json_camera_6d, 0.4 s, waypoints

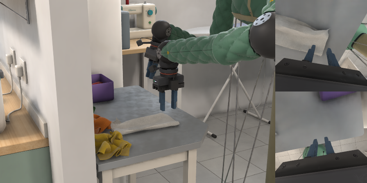R 56 -72 1781, -23 96 17, -43 -26 86, 24. L 116 57 1500, 1 96 29, 88 -15 45, 39. Base. Camera 560, -2 -96 -30
{"right": {"position": [0.056, -0.072, 1.781], "rotation": [-0.872, -0.128, -0.473, -0.430, -0.261, 0.864], "gripper": 0.024}, "left": {"position": [0.116, 0.057, 1.500], "rotation": [-0.473, -0.253, 0.844, 0.881, -0.146, 0.450], "gripper": 0.039}, "base": [0.000, 0.000, 0.000]}

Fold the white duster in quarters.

{"right": {"position": [0.056, -0.072, 1.781], "rotation": [-0.872, -0.129, -0.473, -0.430, -0.260, 0.864], "gripper": 0.024}, "left": {"position": [0.122, 0.093, 1.509], "rotation": [-0.434, -0.259, 0.863, 0.901, -0.138, 0.412], "gripper": 0.039}, "base": [0.000, 0.000, -0.001]}
